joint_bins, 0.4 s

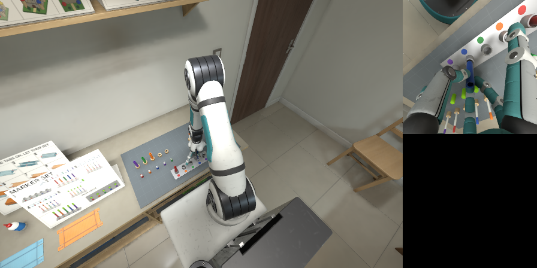R joints 16 44 124 0 12 -16, 441 -107 119, 0 0 -100, 100 1 0, 10, tips 0 -12 146, 96 -31 142, 7 11 146, -8 11 146, -89 -29 145. Torso joints 862. Base. Camera 5 145 1000, 50 -33 -80, -55 -84 0

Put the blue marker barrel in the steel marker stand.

128 141 123 128 120 128 0 128 128 128 128 128 128 128 128 128 128 128 128 128 128 128 128 128 128 128
